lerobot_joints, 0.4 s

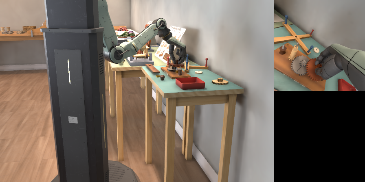R joints 42 13 109 -15 -87 21, 475 -397 893, 0 -1 -100, 41 -91 1, 7, tips 18 43 148, 32 68 150, 8 69 149, -14 52 67. Torso joints 650. Base. Camera -1243 -601 1216, 92 25 -29, 26 -97 -1
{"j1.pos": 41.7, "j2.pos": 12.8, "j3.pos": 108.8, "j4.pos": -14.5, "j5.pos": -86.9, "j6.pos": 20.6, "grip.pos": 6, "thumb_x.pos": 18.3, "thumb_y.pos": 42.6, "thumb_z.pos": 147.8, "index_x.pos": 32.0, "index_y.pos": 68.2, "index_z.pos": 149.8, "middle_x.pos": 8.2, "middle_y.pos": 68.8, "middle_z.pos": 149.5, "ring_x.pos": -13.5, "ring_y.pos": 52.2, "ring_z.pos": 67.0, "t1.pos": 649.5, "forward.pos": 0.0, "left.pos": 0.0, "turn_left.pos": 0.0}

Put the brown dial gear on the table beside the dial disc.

{"j1.pos": 43.6, "j2.pos": 15.5, "j3.pos": 108.6, "j4.pos": -13.4, "j5.pos": -89.1, "j6.pos": 18.4, "grip.pos": 0, "thumb_x.pos": 21.6, "thumb_y.pos": 59.3, "thumb_z.pos": 142.0, "index_x.pos": 29.3, "index_y.pos": 58.3, "index_z.pos": 146.2, "middle_x.pos": 7.7, "middle_y.pos": 62.0, "middle_z.pos": 146.4, "ring_x.pos": -13.5, "ring_y.pos": 51.6, "ring_z.pos": 67.3, "t1.pos": 649.5, "forward.pos": -0.1, "left.pos": 0.0, "turn_left.pos": 0.0}
